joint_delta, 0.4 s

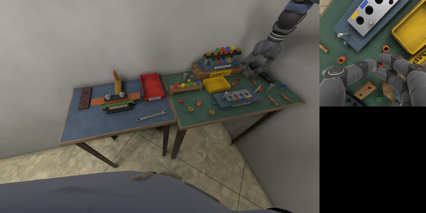R joints 121 42 -123 97 -76 20 72, 808 -333 121, 1 -1 -100, 35 94 0, 2, tips 0 -7 175, 15 22 178, -15 14 174. Torso joints 548. Base. Camera 128 13 555, 57 16 -80, 27 -96 -1

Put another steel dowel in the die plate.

R534508491626528499662498t500516491i500500500m500481491 B500500500
